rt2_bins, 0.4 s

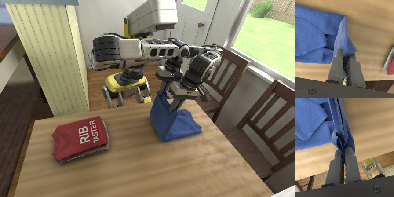R 324 -27 960, -2 -21 -98, -24 -95 21, 5. L 440 -56 959, -10 -24 -97, -22 -94 26, 7. Base. Camera 748 -438 1395, -61 47 -64, 55 83 9

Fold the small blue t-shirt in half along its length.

0 134 150 123 130 128 126 240 134 150 124 122 130 127 239 128 128 128
